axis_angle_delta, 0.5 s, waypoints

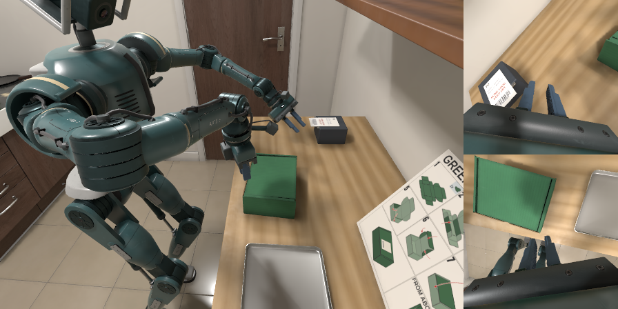R 437 -98 958, 9 15 -99, 45 -89 -9, 17. L 602 298 882, 70 -24 -67, -67 -54 -51, 24. Base. Camera 522 -664 1417, -17 80 -57, 98 16 -6

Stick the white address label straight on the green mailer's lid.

right position: 0.0 0.0 0.0; rotation: -0.50 -0.38 0.78 0.7
left position: -0.2 6.9 -0.4; rotation: 0.49 -0.78 -0.40 34.2; gripper: 2.6
base: 0.0 0.0 0.0
